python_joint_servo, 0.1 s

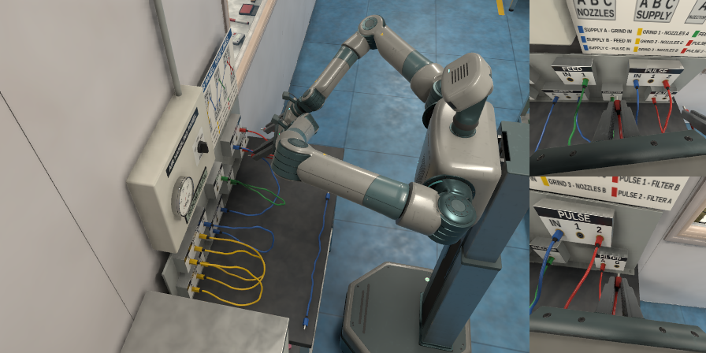R joints 96 57 -124 113 28 -49 -90, 698 -358 161, 70 -1 -71, -2 -100 0, 16. L joints 102 -5 -117 94 52 -71 -57, 690 -137 234, 71 -3 -71, 10 -98 14, 16. Torso joints 786. Base. Camera 325 1038 1515, 18 -63 -75, -97 -23 -4
right.servo_j([1.670, 0.995, -2.158, 1.978, 0.490, -0.861, -1.576])
right.gripper.move(0.016)
left.servo_j([1.772, -0.085, -2.040, 1.644, 0.911, -1.247, -0.992])
left.gripper.move(0.016)
torso.move(0.786)
base.move(0.000, 0.000, 0.000)

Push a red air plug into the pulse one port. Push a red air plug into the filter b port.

right.servo_j([1.536, 0.918, -2.138, 1.803, 0.397, -0.752, -1.526])
right.gripper.move(0.000)
left.servo_j([1.774, -0.103, -2.041, 1.613, 0.889, -1.170, -1.041])
left.gripper.move(0.000)
